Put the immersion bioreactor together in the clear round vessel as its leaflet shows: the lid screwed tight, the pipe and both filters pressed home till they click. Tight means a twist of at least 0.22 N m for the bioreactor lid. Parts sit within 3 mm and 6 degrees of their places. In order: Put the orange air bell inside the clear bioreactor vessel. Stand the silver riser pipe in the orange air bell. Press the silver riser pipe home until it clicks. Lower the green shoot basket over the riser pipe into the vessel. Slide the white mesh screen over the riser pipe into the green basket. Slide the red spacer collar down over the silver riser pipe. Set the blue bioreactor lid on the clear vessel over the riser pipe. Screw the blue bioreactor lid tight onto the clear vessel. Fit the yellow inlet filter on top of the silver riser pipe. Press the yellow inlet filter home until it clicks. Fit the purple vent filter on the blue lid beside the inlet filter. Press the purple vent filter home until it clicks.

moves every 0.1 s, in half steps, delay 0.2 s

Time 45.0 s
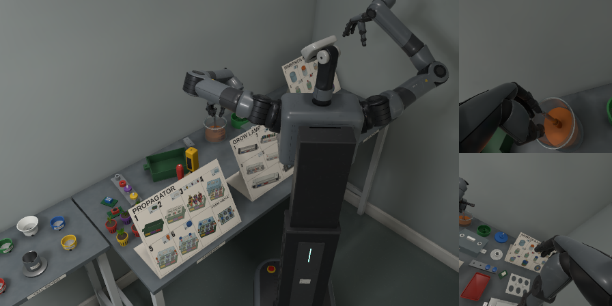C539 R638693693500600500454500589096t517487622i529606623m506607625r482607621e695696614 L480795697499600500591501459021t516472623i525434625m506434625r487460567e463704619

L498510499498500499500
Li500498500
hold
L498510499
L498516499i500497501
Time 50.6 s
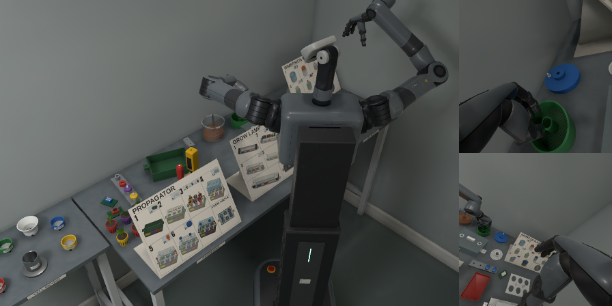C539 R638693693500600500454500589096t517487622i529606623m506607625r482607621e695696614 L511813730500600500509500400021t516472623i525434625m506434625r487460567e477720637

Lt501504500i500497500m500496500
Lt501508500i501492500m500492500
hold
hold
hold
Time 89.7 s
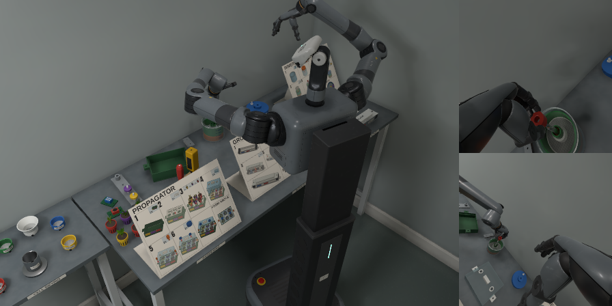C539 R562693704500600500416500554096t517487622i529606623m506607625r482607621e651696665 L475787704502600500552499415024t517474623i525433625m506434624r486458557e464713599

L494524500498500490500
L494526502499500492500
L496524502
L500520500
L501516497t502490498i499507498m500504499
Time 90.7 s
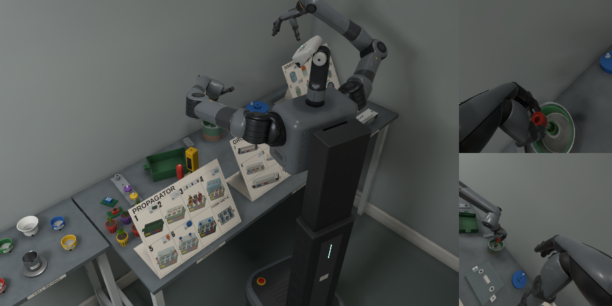C539 R562693704500600500416500554096t517487622i529606623m506607625r482607621e651696665 L474796703508600499552495415024t517475623i525434625m506435624r486458557e465719600

L502522499
L502526499
L500528500
L499528498
L499526498
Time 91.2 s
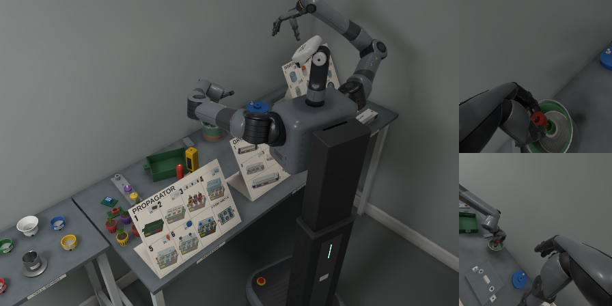C539 R562693704500600500416500554096t517487622i529606623m506607625r482607621e651696665 L474802703508600499552495415024t518475623i525433625m506435624r486458557e466721601

L500522500
L500518500
L500514500t500489498
L500510500
hold
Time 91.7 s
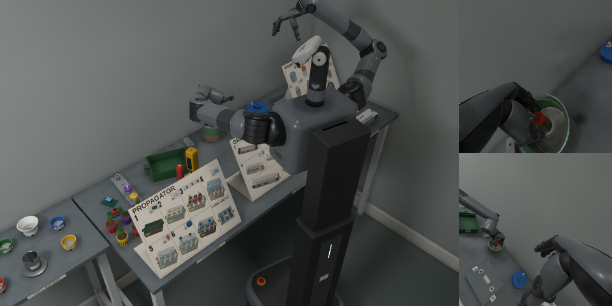C539 R562693704500600500416500554096t517487622i529606623m506607625r482607621e651696665 L474809703508600499552495415024t518475623i525433625m506435624r486458557e468725602

hold
L499500498
hold
hold
hold
Lt500494499i500503499m500502499
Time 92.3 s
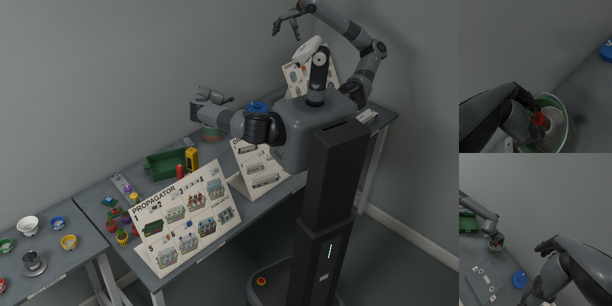C539 R562693704500600500416500554096t517487622i529606623m506607625r482607621e651696665 L474810703508600499552495415024t517475623i525434625m506435624r486458557e468726602

Lt500501500i500501500m500501500
Li500499500m500499500
Lt500502500i500498500m500498500
Lt500502500i500498500m500497500
Lt500503500i500497500m500497500
Lm500497500
Lt500501500i500498500m500497500r500501504
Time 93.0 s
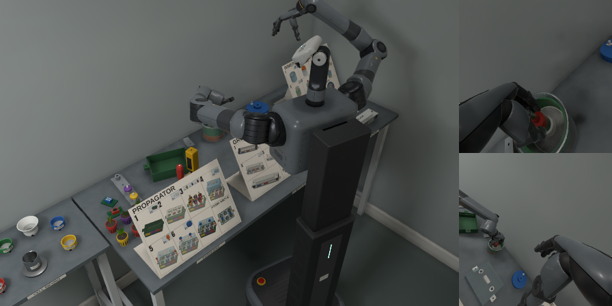C539 R562693704500600500416500554096t517487622i529606623m506607625r482607621e651696665 L474810703508600499552495415029t517477624i525431625m506433624r486458557e468726602

Lt500499500r500502506
Li500499500r500502507
R506514504500508500500 L500496500r500501506
R518538512500522500500 L500492500r500500504
R529558516500532500500 L502480499
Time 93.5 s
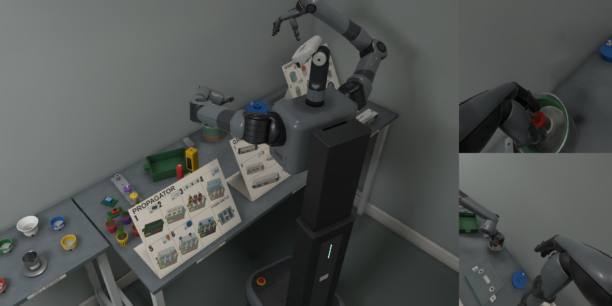C539 R562693704500600500416500554096t517487622i529606623m506607625r482607621e651696665 L474810703508600499552495415033t517478624i526429625m506429624r487460562e468726602

R534566518500536500500 L502464499
R534568518500538500500 L501448497r500500501
R532568519500538500500 L500436494
R529568518500538500500 L498424486498502501500
R529566518500538500500 L497414477499502503500
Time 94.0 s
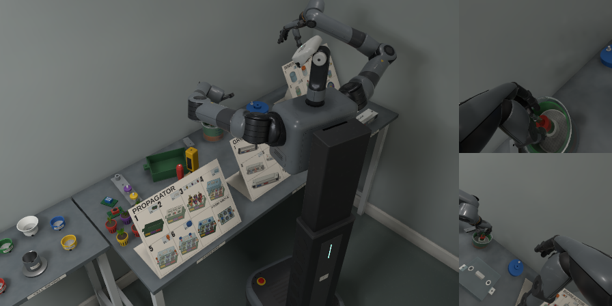C539 R569708709500600500435500576096t517487622i529606623m506607625r482607621e661698659 L474802703508600500552496415033t517478624i526428625m506429624r487460566e466722600

R532568519500538500500 L497408467501502502500
R532566519502538499500 L497408456501502502500
R532568519502538499500 L496408450499502503500
R529568518500536500500 L496408450498504501500
R530568520500536500500e506512498 L496408450498504501500
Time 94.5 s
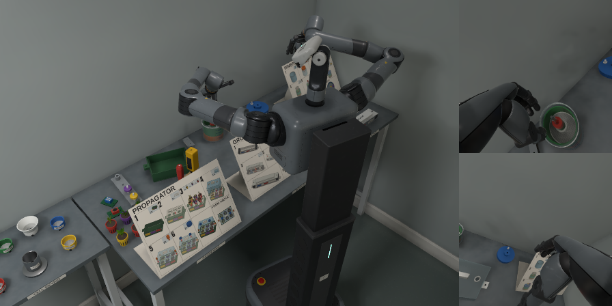C539 R578727714500600500467500594096t517487622i529606623m506607625r482607621e667700654 L473779696506600500551497414033t517478624i526428625m506429624r487460567e458708591

R530568520500538500500e501512502 L493408448
R532568519500538500500 L493410448499502503500
R532568519500538500500 L495408448
R532568519500538500500 L495408448499502503500
R532568519500538500500 L496406450
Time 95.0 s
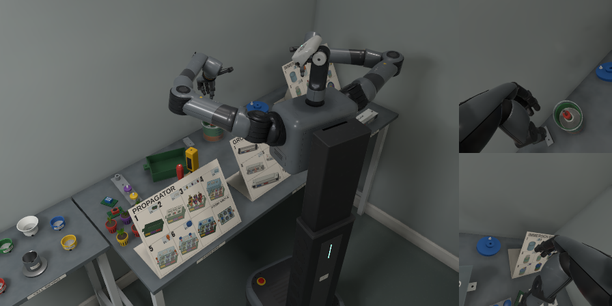C539 R587745720500600500502500600096t517487622i529606623m506607625r482607621e668704654 L472754682503600500549498413033t517478624i526428625m506429624r487460567e453696576

R530568520500538500500 L496408450498502501500
R530568520502538499500 L494410450498504501500
R530570520502538499500 L494408450
R532570519500538500500 L494410450501502502500
R532568519500534500500 L495416452e507474460
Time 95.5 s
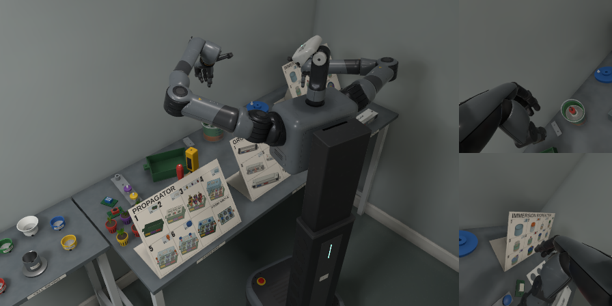C539 R595764725500600500538500592096t517487622i529606623m506607625r482607621e666713657 L470729668501600500547499412033t517478624i526428625m506429624r487460567e452688562

R532566519500526500500 L497424458498502501500
R523550514500516500500e492514506 L498448470
R509524507e498504501 L499476487
R501504502
hold
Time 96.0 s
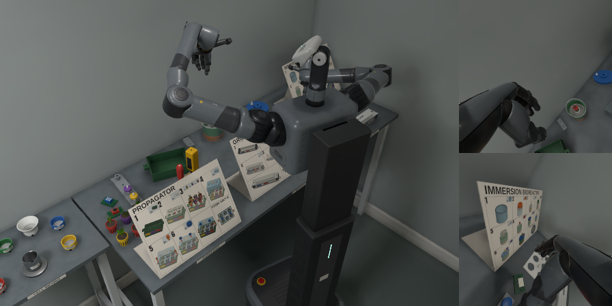C539 R603782730500600500562500578096t517487622i529606623m506607625r482607621e662721659 L469708656500600500546500411033t517478624i526428625m506429624r487460567e453683552

hold
hold
hold
R502498499 L500500500
hold
hold
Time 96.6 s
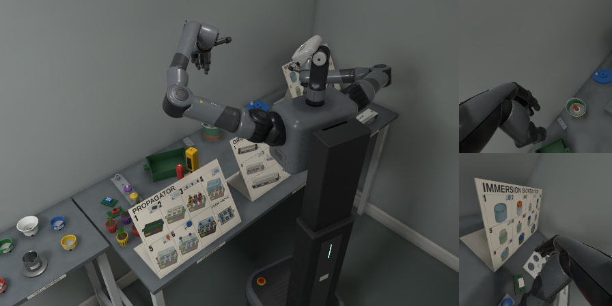C539 R604783730500600500562500578096t517487622i529606623m506607625r482607621e662721659 L469707656500600500546500411033t517478624i526428625m506429624r487460567e453682552

R500500500
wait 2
B500500507
B500500520
B500500537
R495498498 L494500496 B500500551
B500500561
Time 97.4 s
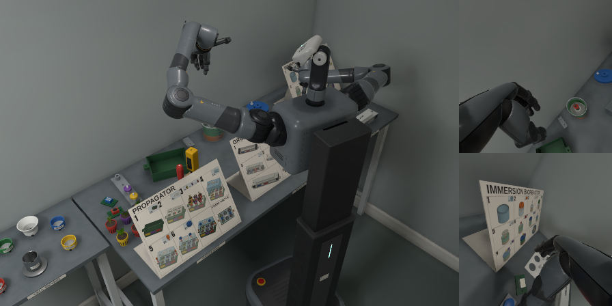C539 R600783731500600500561500580096t517487622i529606623m506607625r482607621e660721661 L467707654500600500548500412033t517478624i526428625m506429624r487460567e453682549

R495498497 B500500568
R498498499 L499500496 B500500571
B500500573
B500500571
B500500566
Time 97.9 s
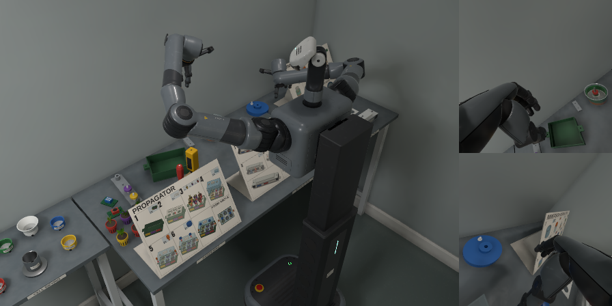C539 R559782731500600500541500591096t517487622i529606623m506607625r482607621e634721677 L447707625500600500567500425033t517478624i526428625m506429624r487460567e458682521

B500500558
B500500548
B500500534
R504502502 L504498504 B500500520
R505502505
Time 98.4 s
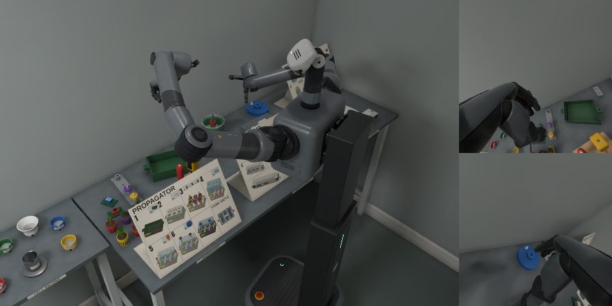C539 R518782721500600500518500598096t517487622i529606623m506607625r482607621e604721687 L435707592500600500582500443033t517478624i526428625m506429624r487460567e471682493

R505502505 L503498506
R504500503 L501500504
hold
hold
hold
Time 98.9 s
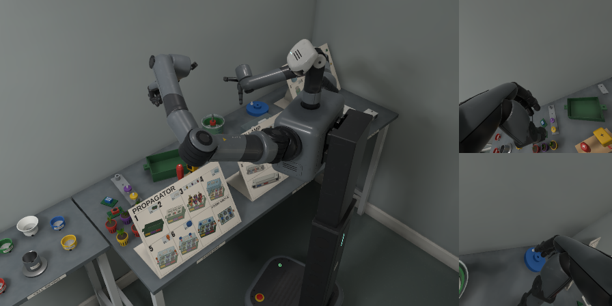C539 R514783720500600500514500599096t517487622i529606623m506607625r482607621e600721688 L435707588500600500584500446033t517478624i526428625m506429624r487460567e473682490

hold
hold
hold
hold
Rr501487502
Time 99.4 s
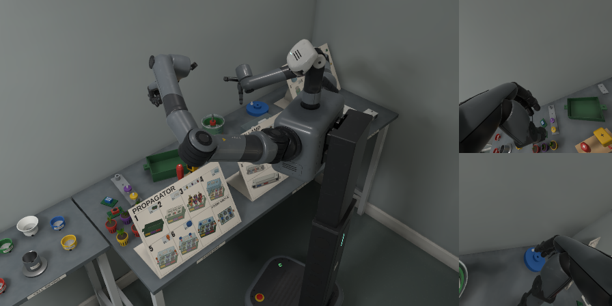C539 R514782720500600500515500599096t517487622i529606623m506607625r482607621e600721687 L435707588500600500584500446033t517478624i526428625m506429624r487460567e473682490

Rr503461495
Rr505439469
Rr504447451
Rr502472455
hold
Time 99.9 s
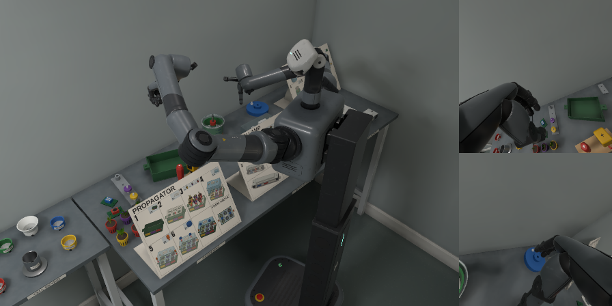C539 R514782720500600500514500599096t517487622i529606623m506607625r485568616e600721687 L434707587500600500584500446033t517478624i526428625m506429624r487460567e473682490

Rr500499492
Rt500501500i500499500m500499500r500500494
R510506515t500506502i499494501m500493500
R521514539t500512502i499489501m500488500
R531522558t500514502i499486501m500488500
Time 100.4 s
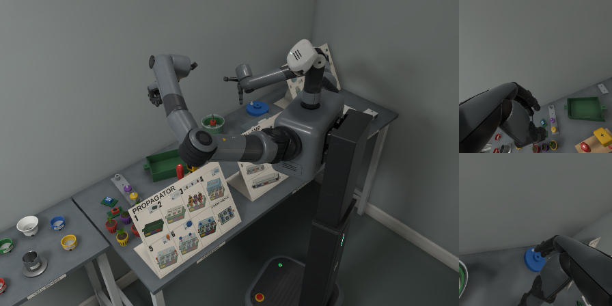C539 R514782720500600500514500599096t517487622i529606624m506607625r487540570e600721688 L435707587500600500584500446033t517478624i526428625m506429624r487460567e473682490

R538526567t500511500i499487500m500488500
R543530574t500509499i499488500m500488500
R546530581t500509499i500496500m500489500
R546530583t500505500i500495500m500495500
R546532583i500499500m500499500e504502499
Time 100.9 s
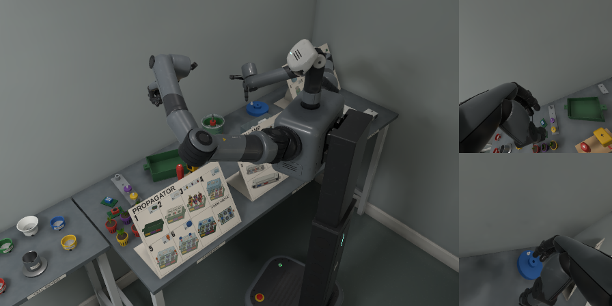C539 R522789735500600500515500599069t517503624i527587625m506590625r487540567e605721687 L435707588500600500584500446033t517478624i526428625m506429624r487460567e473682490

R544540578t500512500i499492500m500495499r500500499
R541548574500502500500t500503500i500498500m500498500r500501500
R531560554t500510499i500494499m500494499r500500499
R519570537t500497500i500502500m500501501r500500501
R510570517m500501500
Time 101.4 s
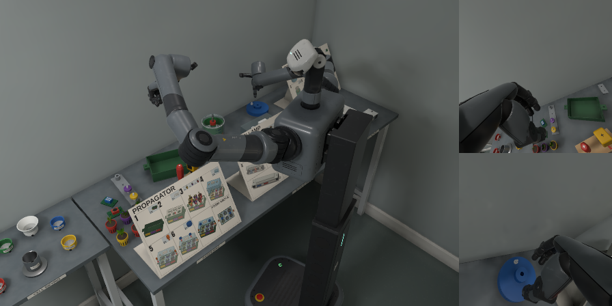C539 R534799757500600499515501599050t517515624i527580625m506581624r487540566e605724686 L435707588500600500584500446033t517478624i526428625m506429624r487460567e473682490

R503562504
R500540500
R498516498502500500500
hold
hold
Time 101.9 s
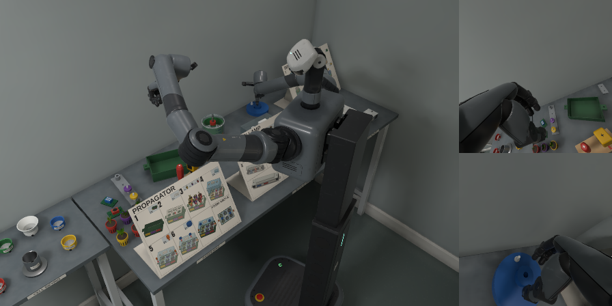C539 R537815763500600499515501599053t517512624i527582625m506582624r487540567e600733685 L434707588500600500584500446033t517478624i526428625m506429624r487460567e473682490

R502514502
R501530504
R501536504
R502534502
R500528502
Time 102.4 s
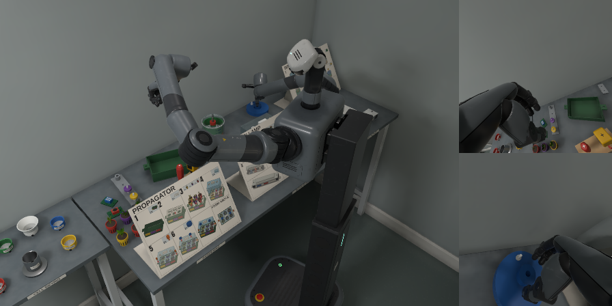C539 R537819763500600500515500599054t517512624i527582625m506582624r487540567e599735685 L435707587500600500584500446033t517478624i526428625m506429624r487460567e473682490

R500520500
hold
R500502500
hold
R500500500
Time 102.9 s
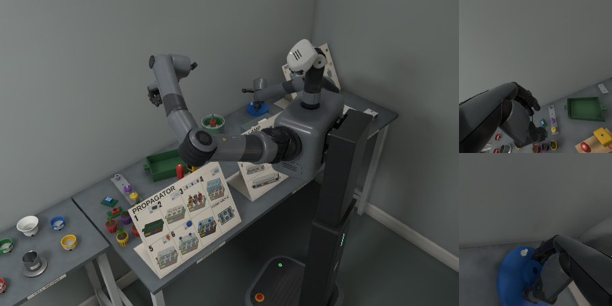C539 R538825764500600500515500599054t517512624i527582625m506582624r487540567e596740684 L435707588500600500584500446033t517478624i526428625m506429624r487460567e473682490

Rt500503500i500497500m500498500
Rt500505500i500495500m500495500
R500498500e498492504
Rt500505500i500495500m500495500
Rt500504500i500495500m500495500
Rt500504500i499495500m500495500
Rt500504500i499494500m500495500
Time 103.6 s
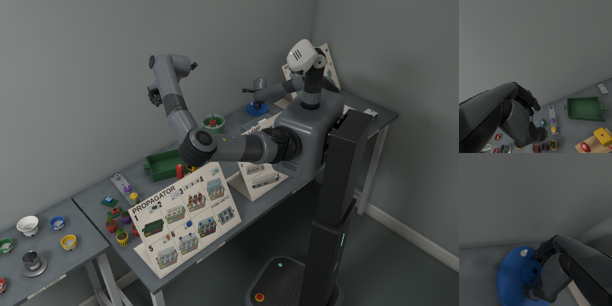C539 R538825764500600500515500599044t517517624i526577625m506577624r487540567e596739684 L435707587500600500584500446033t517478624i526428625m506429624r487460567e473682490

Rt500499500i500499500m500499500
Rt500509498i500495499m500497499r500500499
Rt501520496i499491498m500493498r500500497
R500498500t502528493i499487497m500489497
R502492500t503526493m500489496r500500497
R502484500t503526493i499485497m500487496r500500497
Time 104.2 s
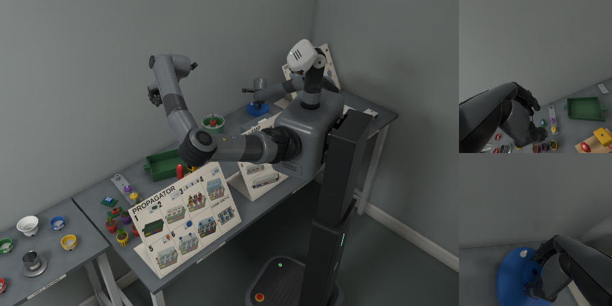C539 R537825764500600500515500599037t516520623i526573625m506573624r487540566e595739684 L435707588500600500584500446033t517478624i526428625m506429624r487460567e473682490

R500468498500494500500r500500497
R500452500500486500500r500500497
R500438500500480500500t504526493i499485496r500500497
R500428498500476500500
R497414492500472500500r500501497
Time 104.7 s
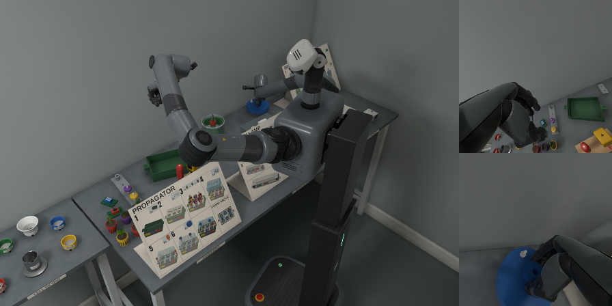C539 R538819764500600500510500599035t516521623i526572625m506572624r487540561e599734685 L434707588500600500584500446033t517478624i526428625m506429624r487460567e473682490

R493408479500468500500
R480416455500466500500
R469434431498466500500r500501499
R461456414498466500500e527450491
R457474408500466500500
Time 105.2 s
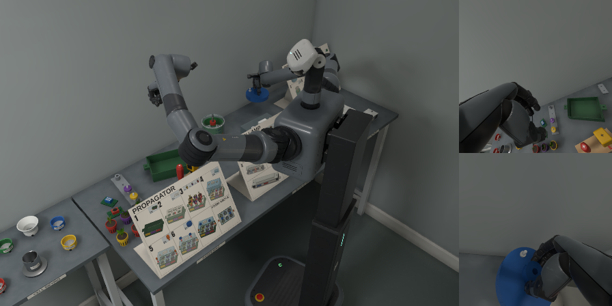C539 R535797759500600501483499598035t516521624i526572625m506572624r487541558e611719685 L435707588500600500584500446033t517478624i526428625m506429624r487460567e473682490

R456482406500466500500
R456484404498466500500
R456482406498466500500
R456482404498464500500
R456480406500466500500
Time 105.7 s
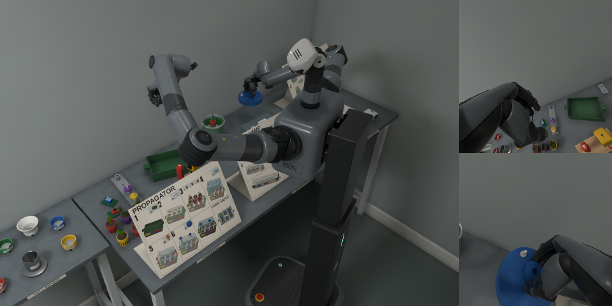C539 R524788734500600501452500588035t516521624i526572625m506572624r487542557e617709684 L435707588500600500584500446033t517478624i526428625m506429624r487460567e473682490

R457482410500468500500
R462484417498474500500
R469488429498484500500
R481492459498492502500
hold
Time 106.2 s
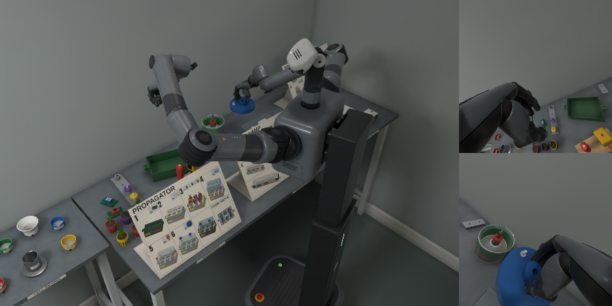C539 R513784708500600501428500569035t516521624i526572625m506572624r487542557e617708684 L435707587500600500584500446033t517478624i526428625m506429624r487460567e473682490

R500498500500500500500
hold
hold
R500500500
B500500509
